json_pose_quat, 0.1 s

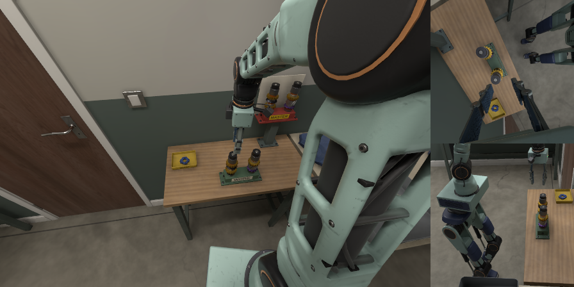R 437 95 300, 1 1 -100, -100 -5 -1, 51. Base. Camera -1 142 750, 69 6 -72, 9 -100 0
{"arm": {"position": [0.437, 0.095, 0.300], "rotation": [0.007, -0.724, 0.690, -0.003], "gripper": 0.051}, "base": [0.000, 0.000, 0.000]}

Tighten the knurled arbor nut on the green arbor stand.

{"arm": {"position": [0.423, 0.092, 0.311], "rotation": [0.003, -0.724, 0.690, -0.001]}}
